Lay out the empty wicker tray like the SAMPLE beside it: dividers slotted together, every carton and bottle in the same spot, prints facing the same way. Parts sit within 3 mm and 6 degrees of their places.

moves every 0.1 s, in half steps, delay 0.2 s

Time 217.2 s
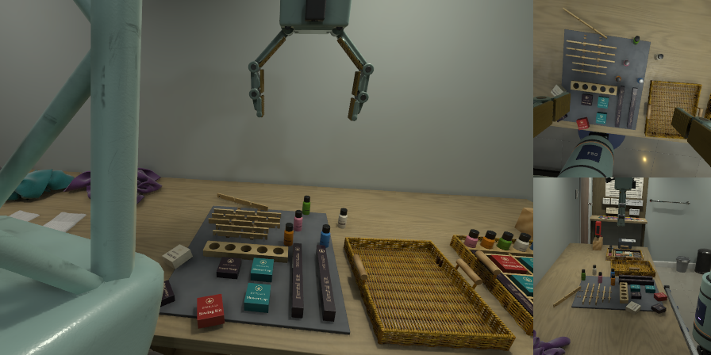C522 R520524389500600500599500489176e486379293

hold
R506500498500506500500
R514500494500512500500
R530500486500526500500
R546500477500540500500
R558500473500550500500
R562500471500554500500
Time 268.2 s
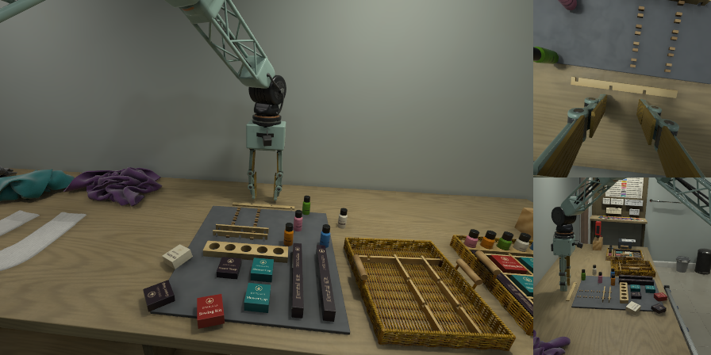C522 R501599457500600500401500512060e441449380

R500502500
R500510502
R500520502
R500520502
R500512498500500498500
R500502492
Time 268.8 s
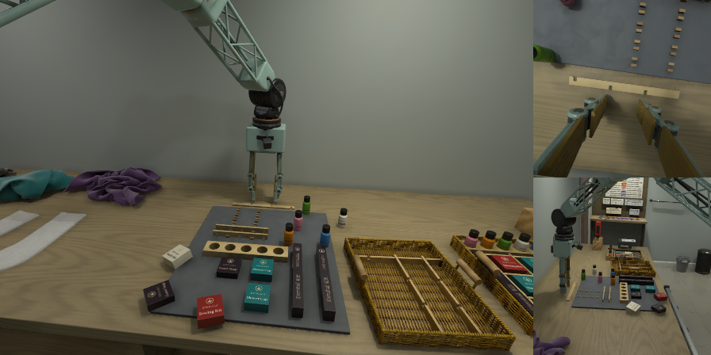C522 R501603458500600500401500511060e441451381

R498500486
R498498480
R498500478
R498500476
R498500478
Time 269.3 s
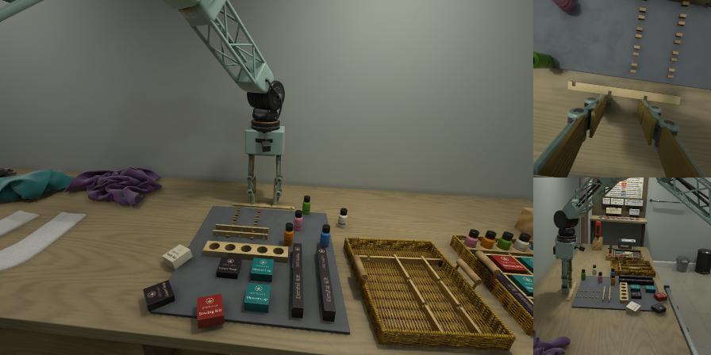C522 R500603454501600500401500511060e441448379

R498500484
hold
R498500496
R498500496
R500498496
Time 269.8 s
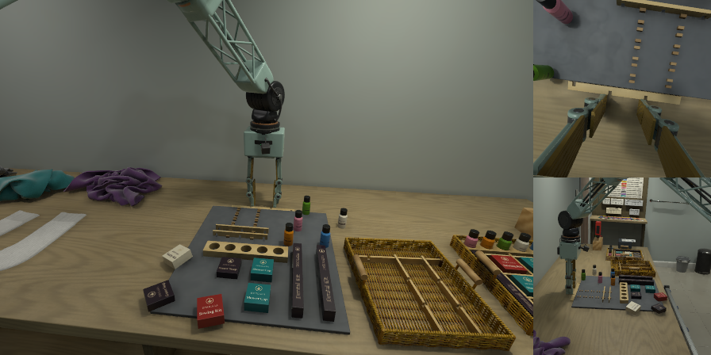C522 R500603450500600500401500511060e441446377

R500496496
R500494496
R500494496
R500494494
R498494494
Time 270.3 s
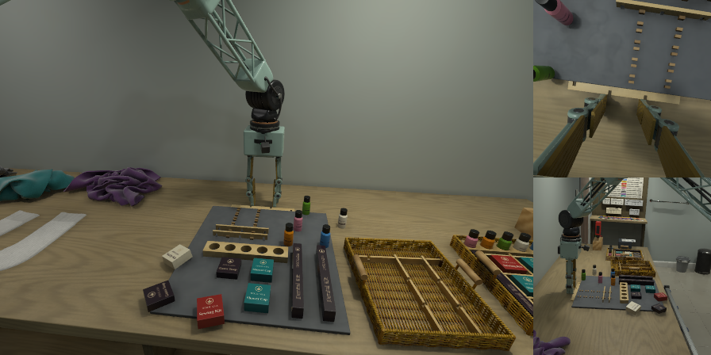C522 R500602450500600501401500511060e441445377

R498496492
R498498492
R500498492
R500496492
R500498492
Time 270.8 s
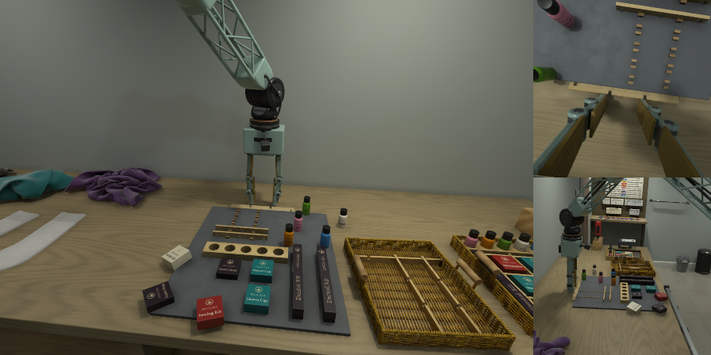C522 R500600449500600501401500512060e440444376

R498498492
R498500492
R498500492
R500500494
R500500494
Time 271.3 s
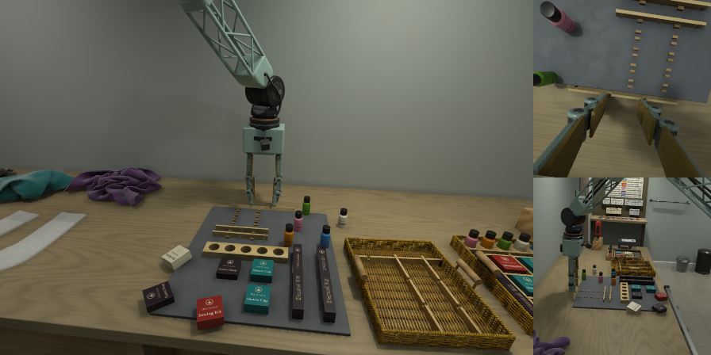C522 R499599447500600500401500511060e440442374

R500500494
R500498494
hold
hold
R500494500
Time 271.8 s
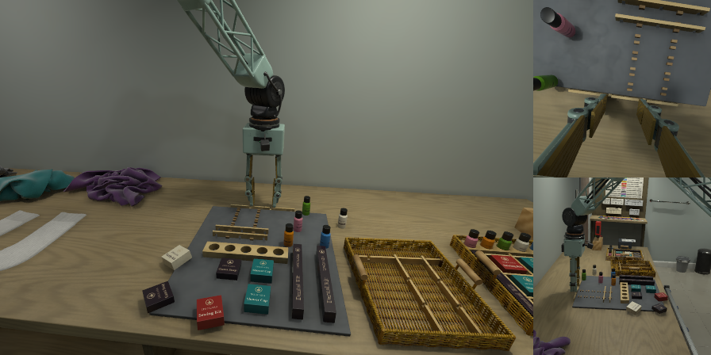C522 R499599445500600500401500511060e440441374

R500486500
R500470502
R500460504
R500468502
hold
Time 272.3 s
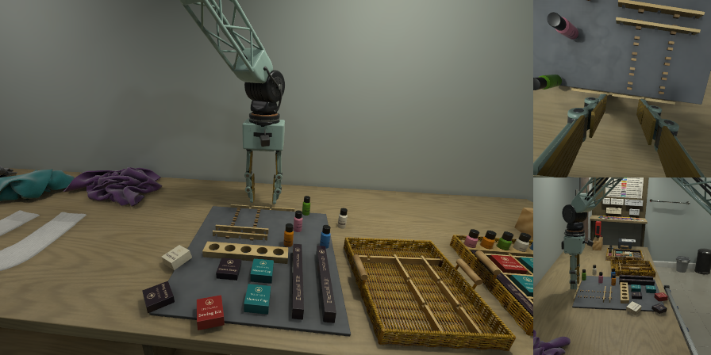C522 R499594446500600500401500511060e439439372

R500502500
hold
hold
R500500500500494500500
R500500500500488500460
R502500498500480500460
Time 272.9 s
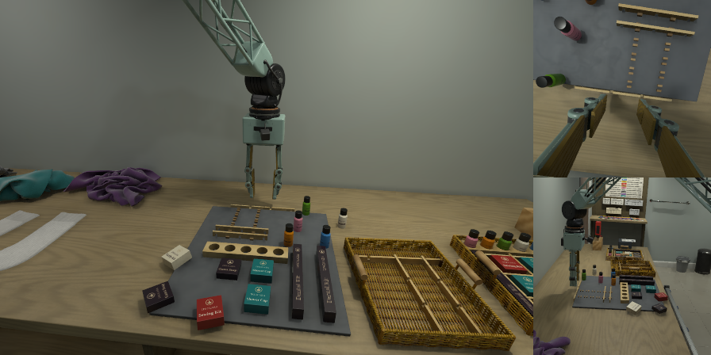C522 R499592446500600500401500511060e438438372

R502500496500472500460
R504500496500466500463
R504500496500464500500
R504500496500464500500
R502500496500464500500
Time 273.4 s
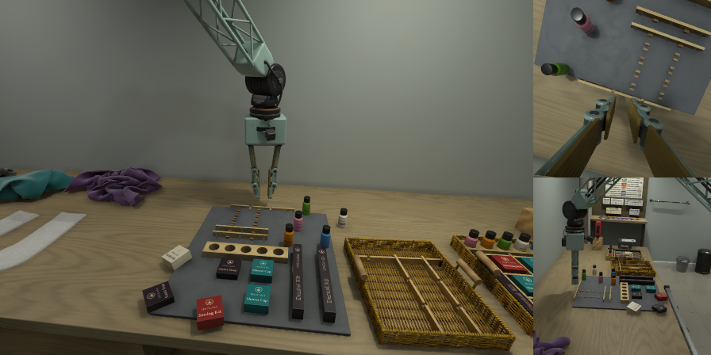C522 R500592445500600500401500487011e439438371

R504500496500464500500
R504500496500464500500
R504500496500464500500
R502500498500464500500
R504502498500464500500
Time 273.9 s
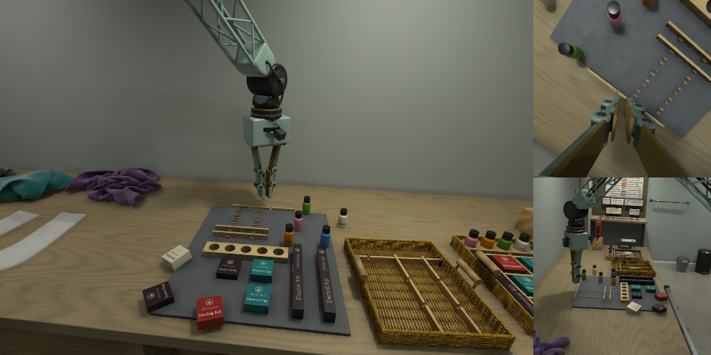C522 R501592444500600500411500454010e439438371

R504502496500464500500
R504502496500464500500
R502502496500464500500
R504504496498464500500
R504506496498464500500
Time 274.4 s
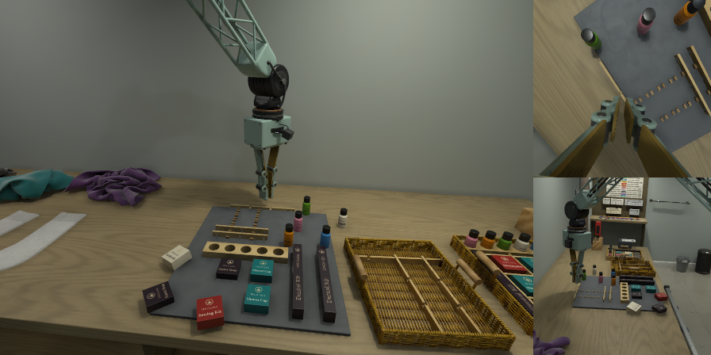C522 R502593443500600501434500425010e440438370

R504506498500464500500
R502506496500466500500
R502504496500466500500
R502504498500464500500
R504502496500464500500
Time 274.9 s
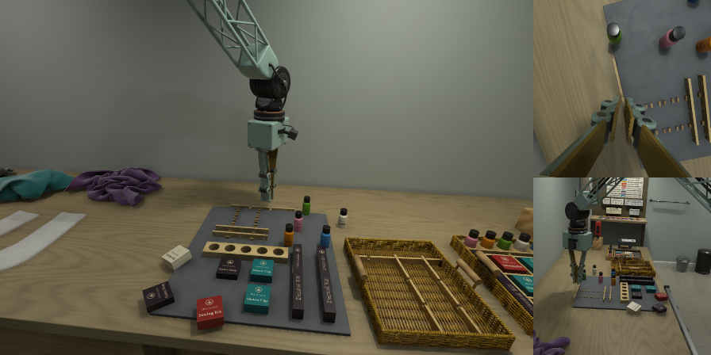C522 R503594442500600500463500407010e441439370

R504504498500468500500
R502502498500476500500
R502500500500484500500
R500500498
hold
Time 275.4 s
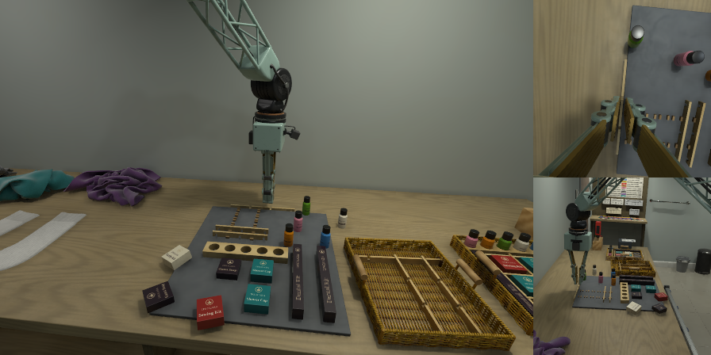C522 R503595442500600500487500401010e442439370

R500500500
hold
hold
hold
R502512500
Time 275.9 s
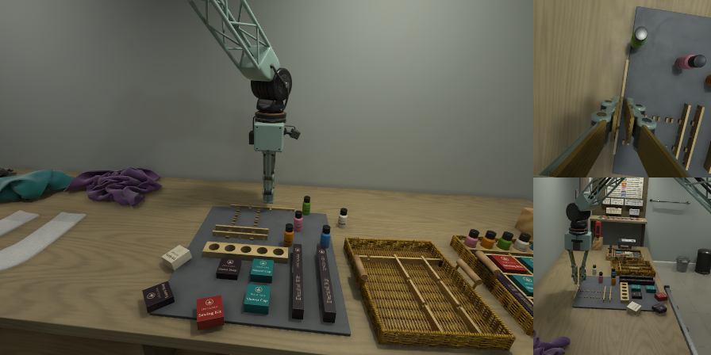C522 R504595441500600500489500401010e442439370

R502524500
R502532502
R500528500
R500520500
R500510500
hold
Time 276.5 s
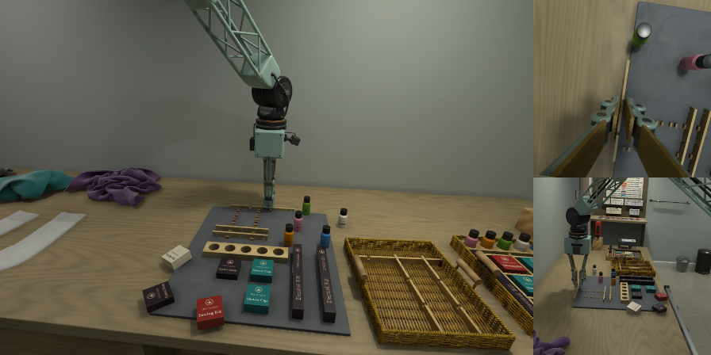C522 R504601441500600500489500401010e443443372

hold
R500500500500500500490
hold
hold
hold
hold
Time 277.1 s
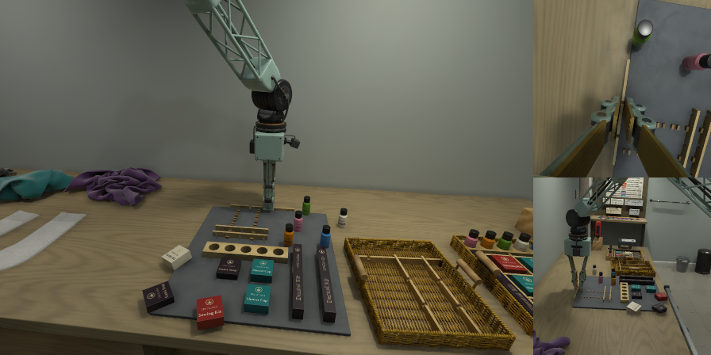C522 R504602442500600500489500401004e444443372

hold
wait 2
R500482500
R500462500
R500428498
R502410496500498500500
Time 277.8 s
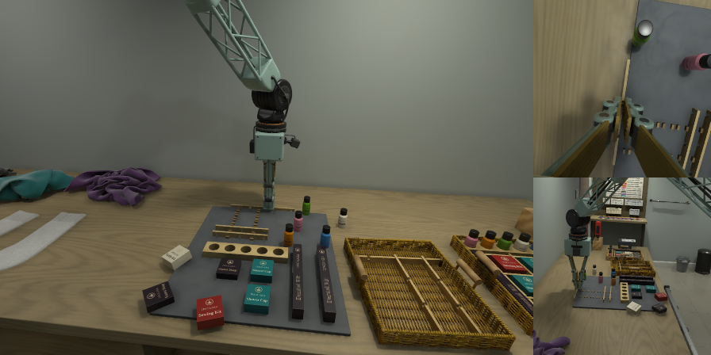C522 R504599442500600500489500401004e443441371

R510414484500492502500
R522438470498482502500
R535470453498472502500
R545490439498466502500
R549502431498462502500
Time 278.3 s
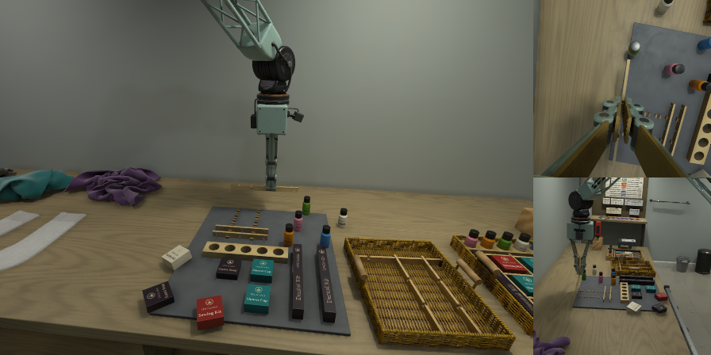C522 R507580437500600501498501400004e440431362

R549502431498462500500
R549498431500462498500
R549498433500462498500
R549500431498462498500
R549502433498460498500
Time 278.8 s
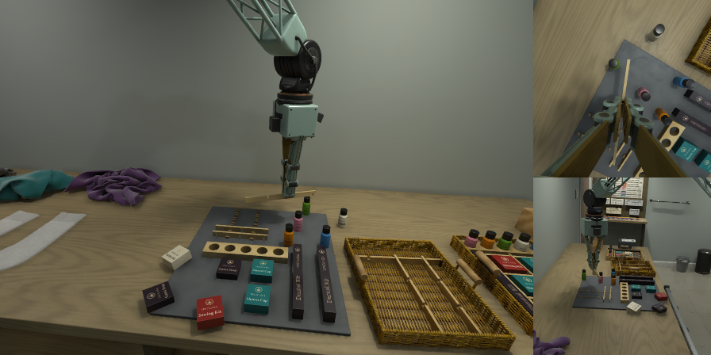C522 R520579419499600501533501406004e448429352

R549500433498460500500
R549500433498462500500
R549502433498462498500
R549500431498462498500
R549500431498462498500
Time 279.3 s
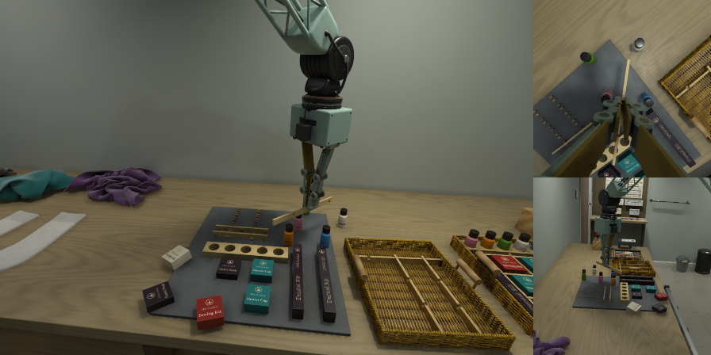C522 R534580400499600501568501426004e455429342

R549500433498462498500
R549500433498462498500
R549500431498462498500
R549500433500462500500
R549502433500462500500
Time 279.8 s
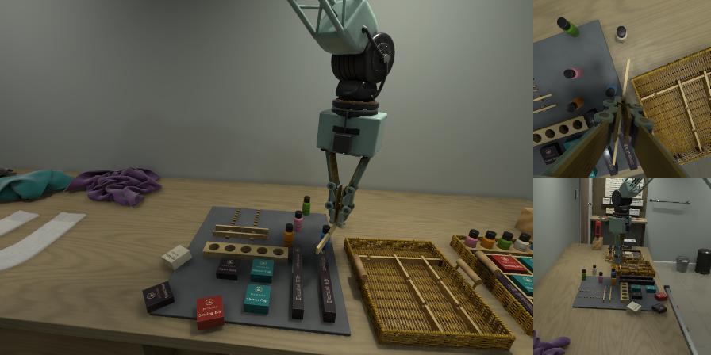C522 R546579383500600500588501452004e462430333

R549510433498462498500
R547522433498462498500
R539546443498468498500
R529562458500476498500
R518558478498486496500
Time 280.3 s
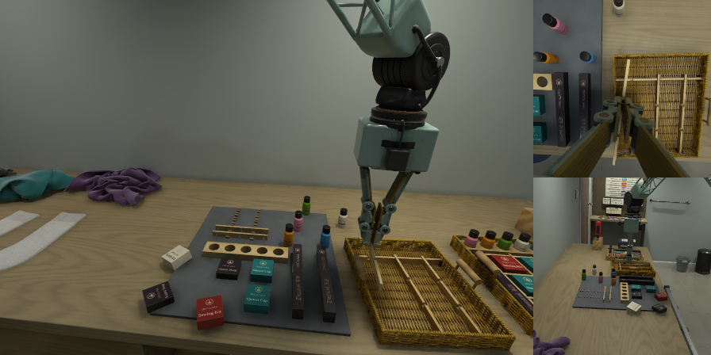C522 R560584364499600500599501489004e472435324

R508538490
R500518500
hold
R498500502500500500500
R500500500
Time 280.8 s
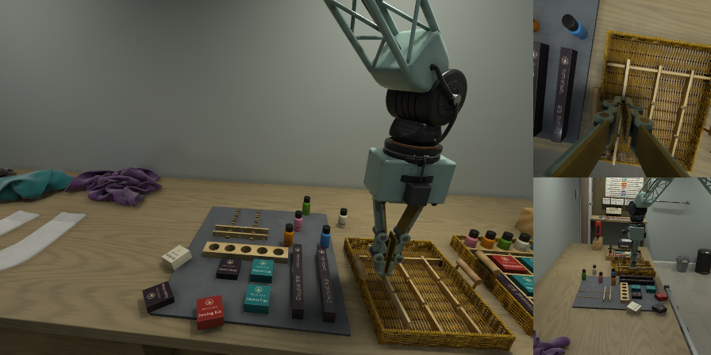C522 R563594361500600500600500495004e475439324

hold
hold
R500504500
R500506498
R500508498
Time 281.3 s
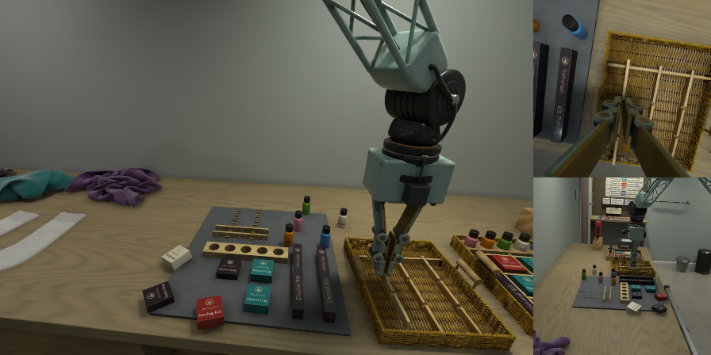C522 R563594361500600500600500495004e475439324

R500510498
R500512498
R500512498
R500510500
R500512500
